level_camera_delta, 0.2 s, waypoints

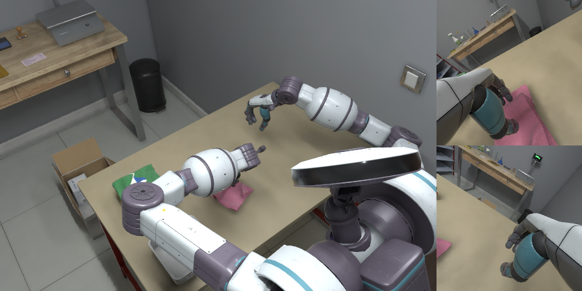R 103 1139 1276, -10 99 -4, -68 -4 73, 35, tips 22 30 153, 30 86 154, 6 86 155. L -31 1248 1071, 0 100 2, 76 1 -65, 47, tips 21 -24 153, 30 -91 155, 6 -91 154. Base. Camera 1307, -4 70 71, 100 5 0

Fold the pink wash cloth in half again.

R500500500t500500500i500500500m500500500 L500511500500500500501t500500500i500499500m500499500
